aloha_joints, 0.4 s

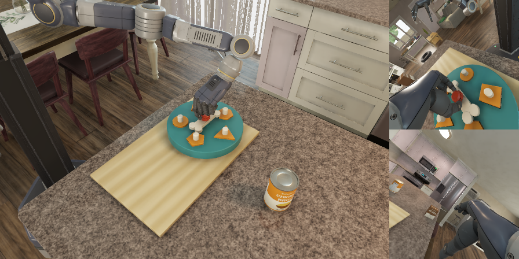R joints -55 19 48 134 4 -69 -16, 484 -100 238, 65 17 -74, 72 19 67, 96, tips 15 -12 123, 21 106 124, 4 106 125, -13 107 122, -28 104 102. L joints 42 84 -79 11 109 -107 -121, 536 452 88, 0 0 -100, 6 100 0, 15, tips 16 -27 124, 15 -69 125, 7 -45 62, -10 -43 55, -22 -42 51. Torso joints 602. Base. Camera 1063 -6 720, -55 43 -71, 62 79 0
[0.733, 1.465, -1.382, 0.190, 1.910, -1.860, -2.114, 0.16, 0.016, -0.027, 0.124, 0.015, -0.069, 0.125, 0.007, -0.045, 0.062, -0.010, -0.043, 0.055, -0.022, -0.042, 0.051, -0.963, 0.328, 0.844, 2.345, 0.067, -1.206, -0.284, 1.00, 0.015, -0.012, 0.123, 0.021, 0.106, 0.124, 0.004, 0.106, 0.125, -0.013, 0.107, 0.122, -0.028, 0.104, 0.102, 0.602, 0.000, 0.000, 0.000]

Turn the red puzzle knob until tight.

[0.890, 1.437, -1.390, 0.450, 1.973, -1.717, -1.841, 0.24, 0.016, -0.020, 0.124, 0.015, -0.074, 0.125, 0.007, -0.045, 0.063, -0.010, -0.042, 0.056, -0.022, -0.042, 0.052, -0.967, 0.323, 0.844, 2.346, 0.065, -1.202, -0.280, 1.00, 0.015, -0.012, 0.123, 0.021, 0.106, 0.124, 0.004, 0.106, 0.125, -0.013, 0.107, 0.122, -0.028, 0.104, 0.102, 0.603, 0.000, 0.000, 0.000]
